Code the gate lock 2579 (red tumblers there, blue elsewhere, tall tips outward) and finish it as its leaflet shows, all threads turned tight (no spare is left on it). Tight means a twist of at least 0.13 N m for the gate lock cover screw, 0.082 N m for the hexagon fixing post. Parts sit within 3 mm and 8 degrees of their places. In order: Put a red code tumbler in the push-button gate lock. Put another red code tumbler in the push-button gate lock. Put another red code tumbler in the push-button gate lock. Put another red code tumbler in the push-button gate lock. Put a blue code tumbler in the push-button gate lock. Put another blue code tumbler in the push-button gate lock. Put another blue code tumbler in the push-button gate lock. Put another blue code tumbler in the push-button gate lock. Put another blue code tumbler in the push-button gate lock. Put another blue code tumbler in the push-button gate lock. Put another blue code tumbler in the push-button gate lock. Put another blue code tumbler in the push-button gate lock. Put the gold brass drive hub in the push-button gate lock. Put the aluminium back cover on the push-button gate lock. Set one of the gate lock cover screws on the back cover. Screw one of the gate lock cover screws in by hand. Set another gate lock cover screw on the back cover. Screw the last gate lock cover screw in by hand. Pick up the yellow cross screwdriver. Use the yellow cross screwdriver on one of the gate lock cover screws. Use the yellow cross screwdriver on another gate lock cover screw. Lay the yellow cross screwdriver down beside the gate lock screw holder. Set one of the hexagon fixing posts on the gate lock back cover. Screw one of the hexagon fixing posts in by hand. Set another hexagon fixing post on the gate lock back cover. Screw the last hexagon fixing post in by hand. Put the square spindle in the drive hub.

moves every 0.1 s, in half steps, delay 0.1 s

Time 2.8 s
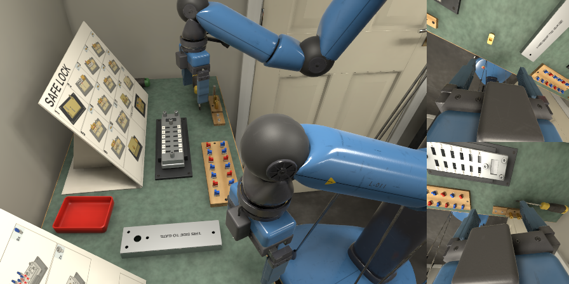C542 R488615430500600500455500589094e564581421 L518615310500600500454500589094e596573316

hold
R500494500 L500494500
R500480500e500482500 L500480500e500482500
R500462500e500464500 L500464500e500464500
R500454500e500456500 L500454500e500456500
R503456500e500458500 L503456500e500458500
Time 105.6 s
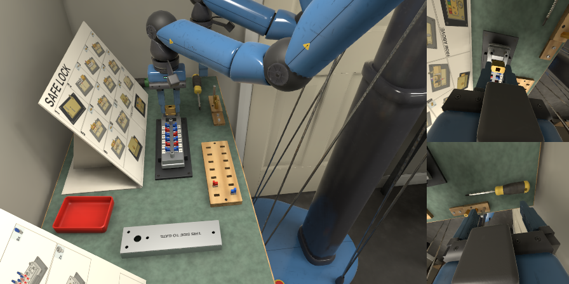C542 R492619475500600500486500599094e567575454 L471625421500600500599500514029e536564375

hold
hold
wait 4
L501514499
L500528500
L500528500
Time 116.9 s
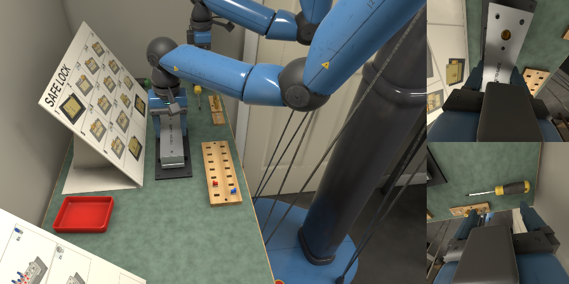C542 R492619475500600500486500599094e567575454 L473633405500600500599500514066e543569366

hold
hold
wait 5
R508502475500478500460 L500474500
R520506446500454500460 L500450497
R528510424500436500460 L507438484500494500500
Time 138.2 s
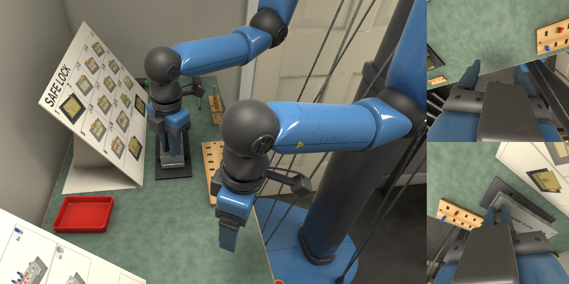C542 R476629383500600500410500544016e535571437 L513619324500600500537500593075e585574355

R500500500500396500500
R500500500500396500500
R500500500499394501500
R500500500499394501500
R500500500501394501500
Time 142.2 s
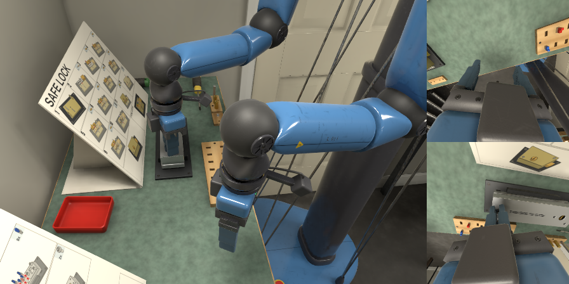C542 R476629383500600500473500596008e536571437 L513619324500600500537500593075e585574355

R500498500500608500500
R500498500500608500500
R500498500500608500500
R500498500500608500500
R500498500500608500500
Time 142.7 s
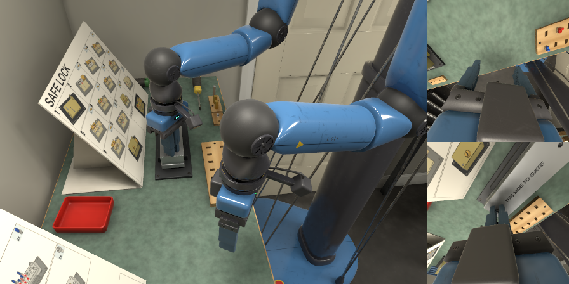C542 R476629383500600500570500571008e535571437 L513619324500600500537500593075e585574355

R500498500500608500500
R500498500500608500500
R500498500500600500500
R500498500500562500500
hold
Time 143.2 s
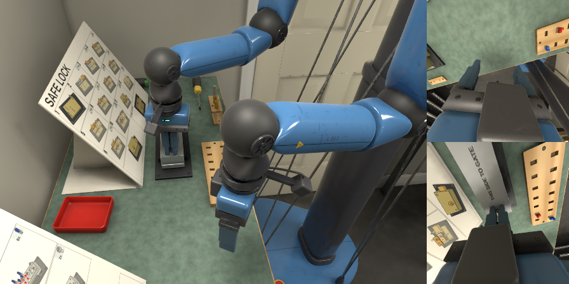C542 R476629383500600500599500483008e535571437 L513619324500600500537500593075e585574355

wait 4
R500496500
hold
hold
R500496500500546500500
R500496500500586500500
R500496500500562500500
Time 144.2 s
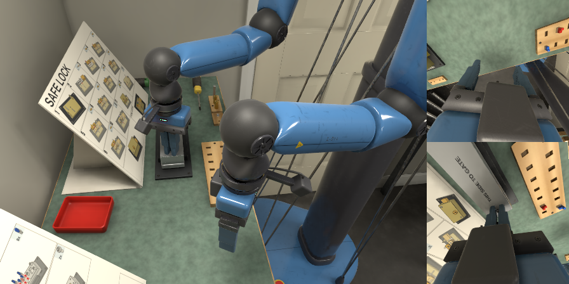C542 R476629383500600500590500457008e535571437 L513619324500600500537500593075e585574355

hold
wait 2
R500496500500500500510
R500496500500500500508
hold
hold
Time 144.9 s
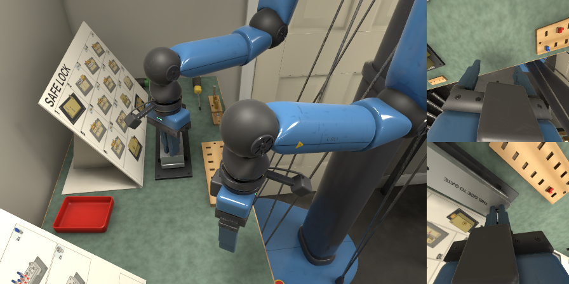C542 R476629383501600500581499441009e535571437 L513619324500600500537500593075e585574355

hold
hold
R500500500500476500500
R500500500500432500500
R500500500500404500500
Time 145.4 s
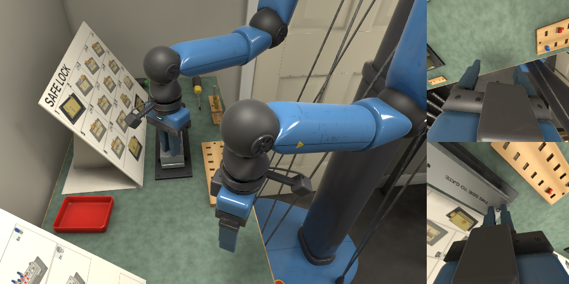C542 R476629383500600500589500454016e535571437 L513619324500600500537500593075e585574355

R501500501500396500500
R501500501499394501500
R500500500499396501500
R500500500500396500500
R500498500500394500500
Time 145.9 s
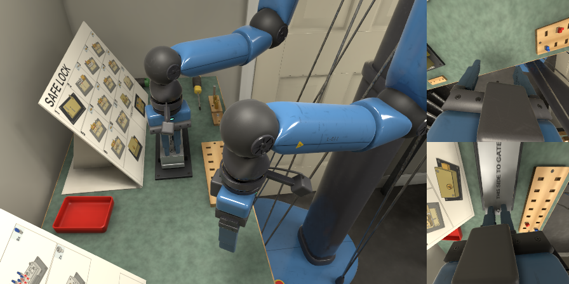C542 R476629383500600499586500551016e536571437 L513619324500600500537500593075e585574355

R500498500500394500500
R500500500500396500500
R500500500500396500500
R501500501500394500500
R501500501500394500500
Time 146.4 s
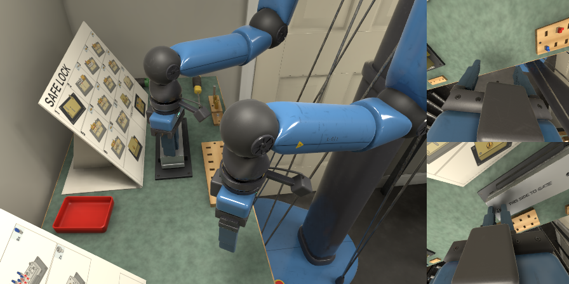C542 R476629383500600500502500600016e535571437 L513619324500600500537500593075e585574355

R500500500500396500500
R500498500500396500500
R500498500500394500500
R500500500499394501500
R500500500499396501500
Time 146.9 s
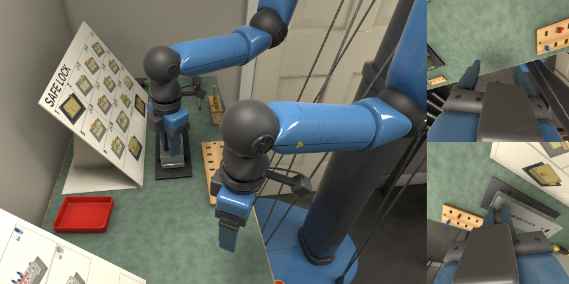C542 R476629383500600500416501554016e535571437 L513619324500600500537500593075e585574355

R500500500501396501500
R500500500501394501500
R501500499500394500500
R500498500500396500500
R500498500500396500500
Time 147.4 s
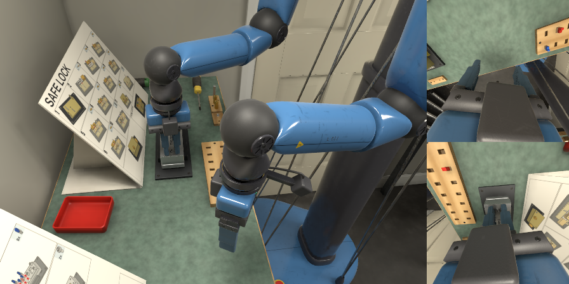C542 R476629383500600500410500457016e535571437 L513619324500600500537500593075e585574355

R500500500500394500500
R501500501500394500500
R500500500500396500500
R500500500500412500500
R500498500499442501500
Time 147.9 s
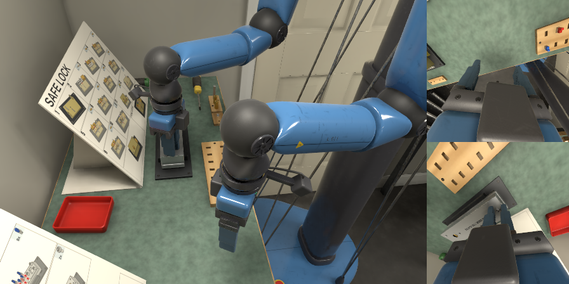C542 R476629383500600500488500401016e535571437 L513619324500600500537500593075e585574355

R500498500499470501500
R500500500500488500500
hold
hold
R501500501500502500484
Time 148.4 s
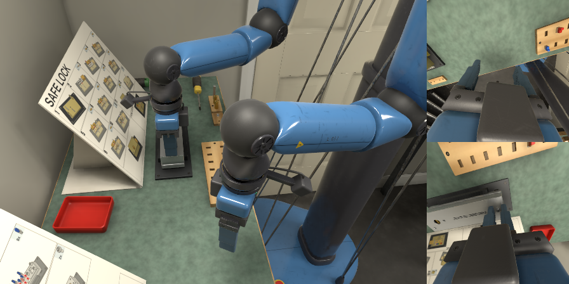C542 R476629383500600500509500400016e535571437 L513619324500600500537500593075e585574355

hold
hold
hold
hold
hold
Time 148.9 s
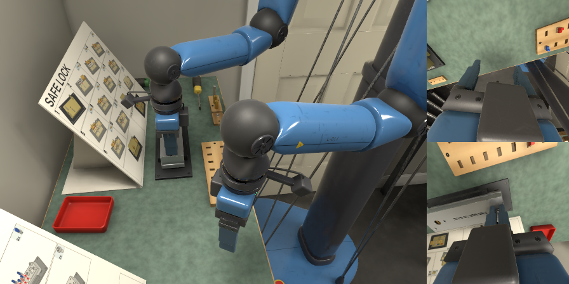C542 R476629383500600500508500400007e536571437 L513619324500600500537500593075e585574355

R500500500500524500500
R500500500500568500500
R500500500500598500500
R500500500500608500500
R500500500500608500500
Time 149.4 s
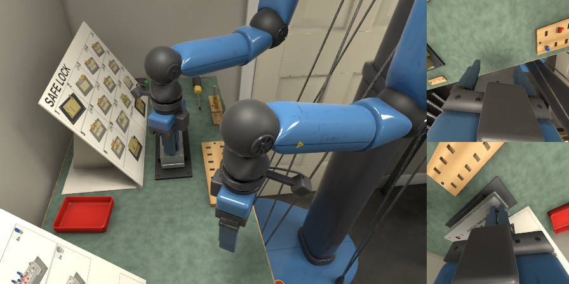C542 R476629383500600500445500417007e536571437 L513619324500600500537500593075e585574355

R500500500500608500500
R500500500500608500500
R500500500499608499500
R500500500499608499500
R500500500500608500500
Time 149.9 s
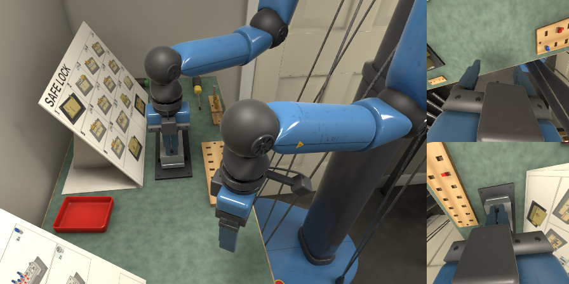C542 R476629383500600499400500505007e536571437 L513619324500600500537500593075e585574355

R500500500501608499500
R500500500500608500500
R500500500500608500500
R500500500500608500500
R500500500500608500500
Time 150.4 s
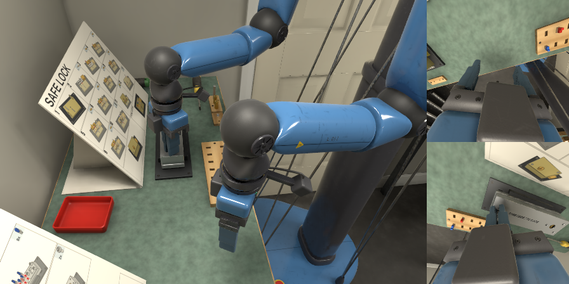C542 R476629383500600500454500589007e536571437 L513619324500600500537500593075e585574355

R500498500500608500500
R500498500500608500500
R500498500500606500500
R500498500500606500500
R500498500500608500500
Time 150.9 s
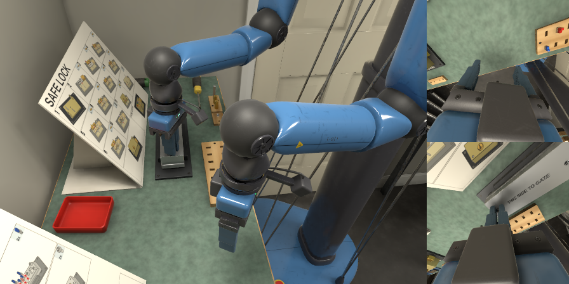C542 R476629383500600500553500585007e535571437 L513619324500600500537500593075e585574355

R500498500499608501500
R500498500499608501500
R500498500500608500500
R500498500500608500500
R500498500500608500500
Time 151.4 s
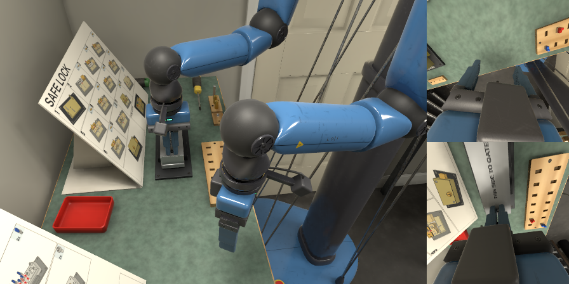C542 R476629383500600500600500496007e536571437 L513619324500600500537500593075e585574355

R500498500500608500500
R500498500500584500500
R500498500500540500500
hold
hold
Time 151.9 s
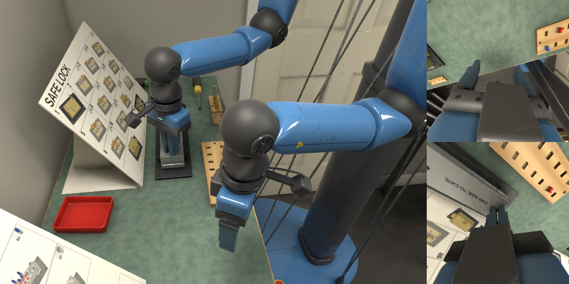C542 R476629383500600500581500441007e536571437 L513619324500600500537500593075e585574355

R500498500500500500510
R500498500500500500509
hold
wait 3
R501500501500492500500
R501500501500454500500
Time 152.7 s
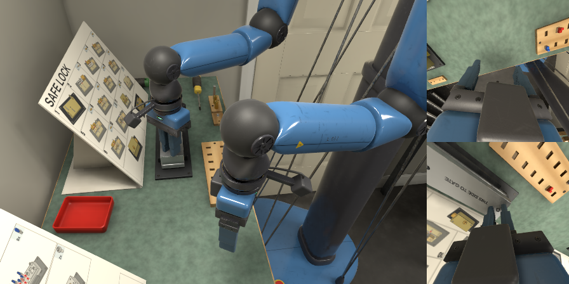C542 R476629383500600500581500442016e536571437 L513619324500600500537500593075e585574355

R500500500500414500500
R500500500500396500500
R500500500500394500500
R500500500500394500500
R500500500500394500500
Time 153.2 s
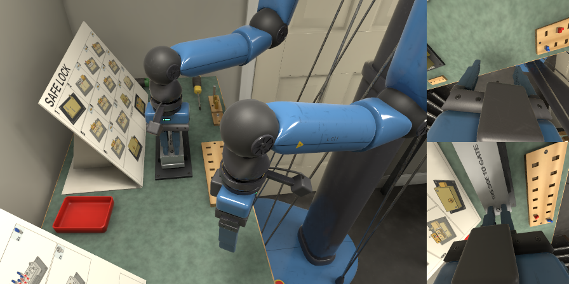C542 R476629383500600500597500523016e535571437 L513619324500600500537500593075e585574355

R500500500500392500500
R500500500500392500500
R500498500500394500500
R500498500500394500500
R501500501500394500500
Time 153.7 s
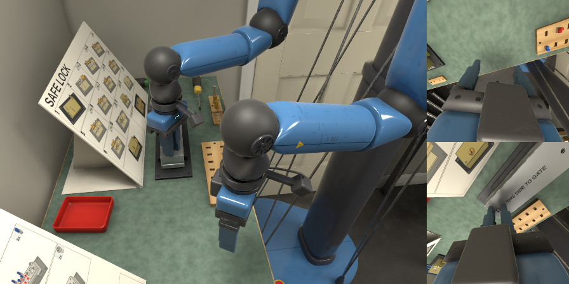C542 R476629383500600500530500595016e535571437 L513619324500600500537500593075e585574355

R501500501500394500500
R500500500500392500500
R500500500500392500500
R500500500500394500500
R500498500500394500500
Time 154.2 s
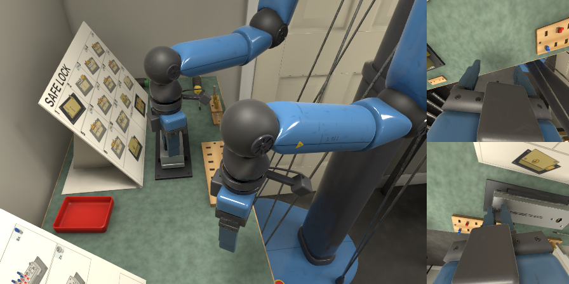C542 R476629383500600500433500574016e536571437 L513619324500600500537500593075e585574355

R500498500500394500500
R500500500500394500500
R500500500500394500500
R500500500500394500500
R500500500500394500500
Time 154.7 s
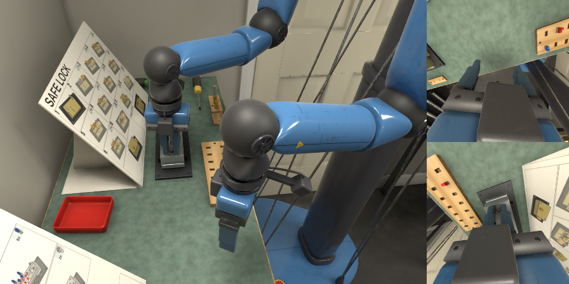C542 R476629383500600500402500481016e535571437 L513619324500600500537500593075e585574355

R500498500499392501500
R500498500499392501500
R501500501500400500500
R501500501500426500500
R500500500500456500500
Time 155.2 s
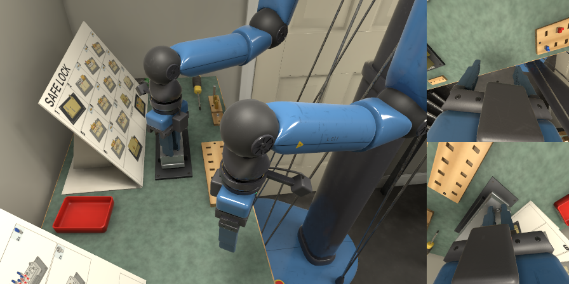C542 R476629383500600500461500408016e535571437 L513619324500600500537500593075e585574355

R500500500500480500500
hold
hold
R500500500500500500484
hold
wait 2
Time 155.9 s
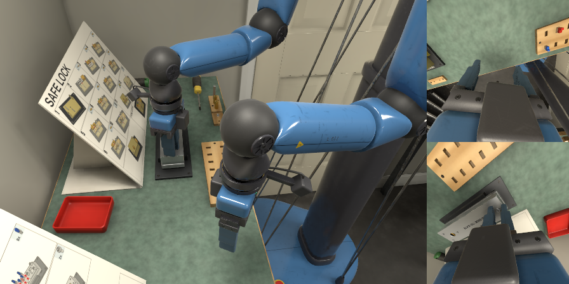C542 R476629383500600500475500403016e535571437 L513619324500600500537500593075e585574355

hold
hold
R500498500500508500500
R500498500500544500500
R500498500500582500500
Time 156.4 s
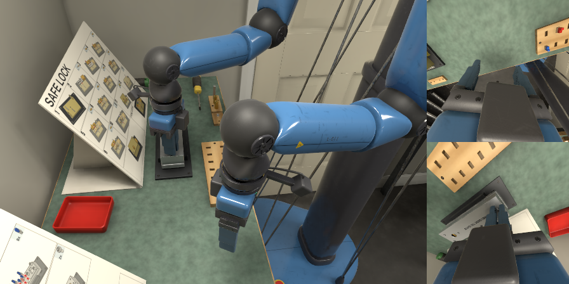C542 R476629383501600500460500408007e535571437 L513619324500600500537500593075e585574355

R500498500501598501500
R500498500501600501500
R500498500500602500500
R500498500499602499500
R500498500500600500500
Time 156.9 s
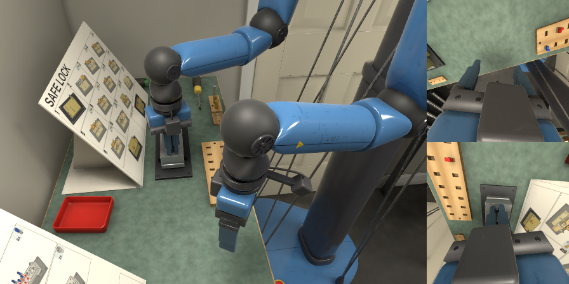C542 R476629383500600500402500480007e536571437 L513619324500600500537500593075e585574355

R500498500500600500500
R500498500500600500500
R499498499500602500500
R499498499500602500500
R499498499500600500500
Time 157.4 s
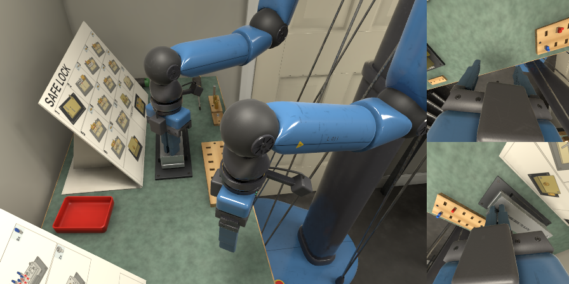C542 R476629383500600500429500570007e535571437 L513619324500600500537500593075e585574355

R499498499500602500500
R499498499500602500500
R499498499500600500500
R500498500500600500500
R499498501501602501500
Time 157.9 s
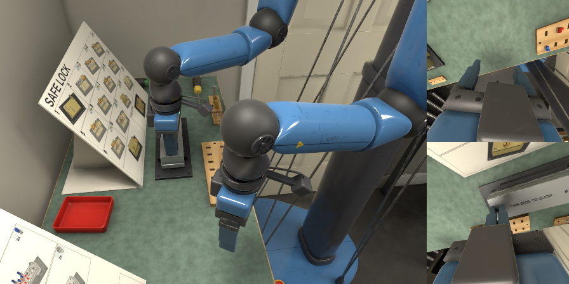C542 R476629383501600500518500598007e535571437 L513619324500600500537500593075e585574355

R499498501501602501500
R499498501500600500500
R499498501499600501500
R499498501501602501500
R499498501500602500500
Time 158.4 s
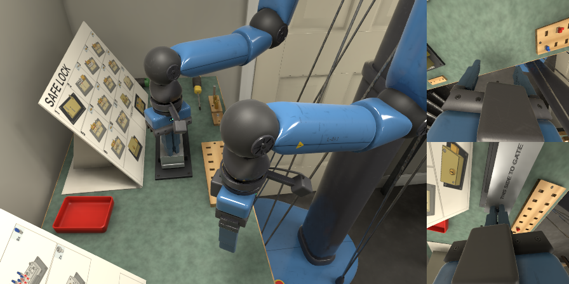C542 R476629383500600500592500540008e535571437 L513619324500600500537500593075e585574355

R500498500500600500500
R500498500500600500500
R500498500500602500500
R500498500500594500500
R500498500500558500500
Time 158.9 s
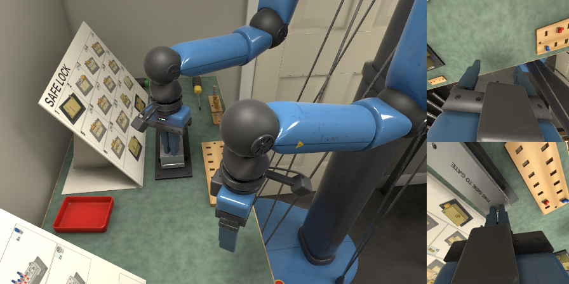C542 R476629383500600499586499449007e536571437 L513619324500600500537500593075e585574355

hold
hold
R500498500
R500498500501500501510
hold
R500498500500500500500
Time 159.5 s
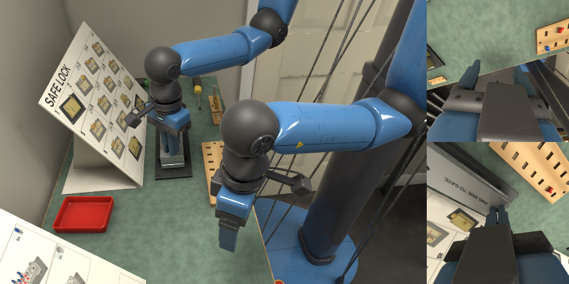C542 R476629383500600500581500441008e536571437 L513619324500600500537500593075e585574355

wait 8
R500500500
hold
R500500500
hold
hold
R504482507500488500500
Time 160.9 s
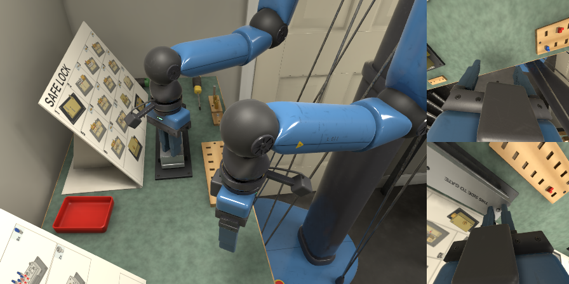C542 R476629383500600500581500441018e536571437 L513619324500600500537500593075e585574355

R508468517500472500500
R518478533500446500500
R525494548500420500500
R530500555500408500500
R530500555500408500500
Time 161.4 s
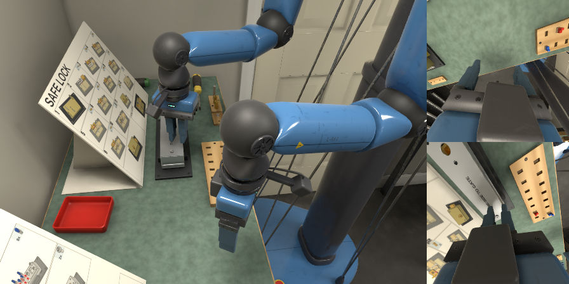C542 R481625393500600499600500496018e543574444 L513619324500600500537500593075e585574355

R530500555500408500500
R530500555500406500500
R528500554501406499500
R528500554503406500500
R530500555501406501500
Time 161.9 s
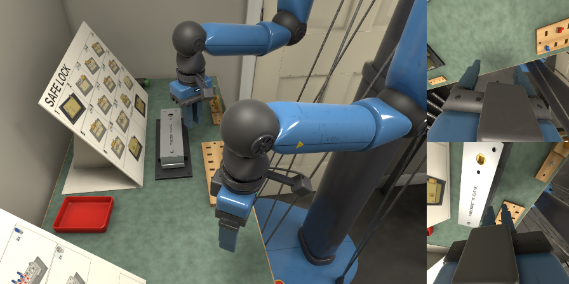C542 R490625409500600500565500576018e555575454 L513619324500600500537500593075e585574355

R530500555500408500500
R528500554500408500500
R528500554500406500500
R530500555500406500500
R530500555501406501500
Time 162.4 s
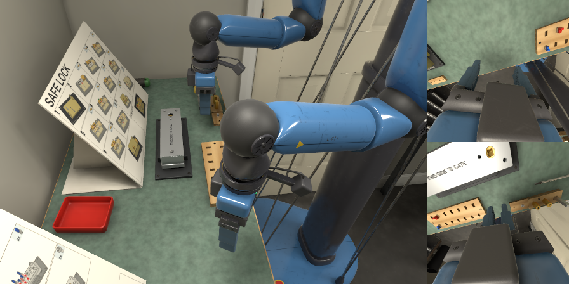C542 R498625424500600499481501598018e568575462 L513619324500600500537500593075e585574355

R528500554501406501500
R528502554503406500500
R527508550503408500500
R524516541500408500500
R514530525500410500500
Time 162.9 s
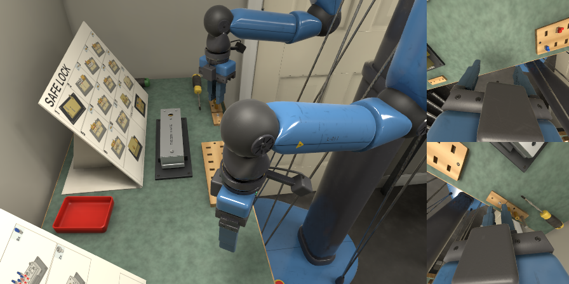C542 R505627438500600499411501546018e581572464 L513619324500600500537500593075e585574355

R506542511501416501500
R501540504501432501500
R500532500500448500500
R499520499500466500500
R500510500500482500500
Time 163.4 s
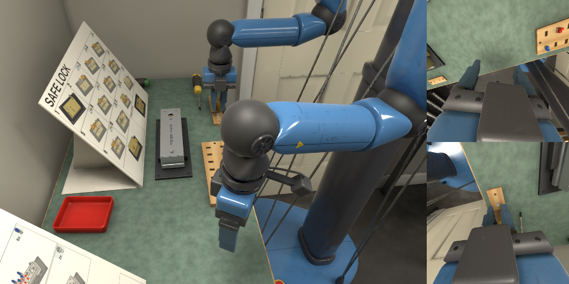C542 R506636439500600500401500489018e582572464 L513619324500600500537500593075e585574355

hold
hold
R500500500
hold
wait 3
R500512500501500501500
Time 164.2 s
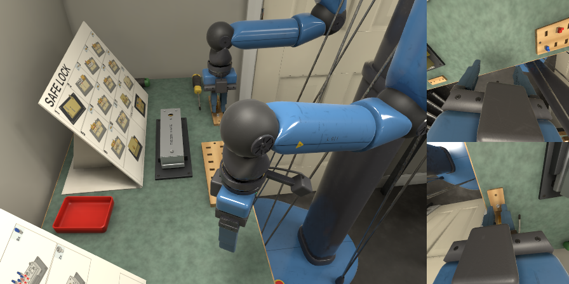C542 R506637440500600500401500486018e582572464 L513619324500600500537500593075e585574355

R500524500
R500524500
R499520499
hold
R500502500
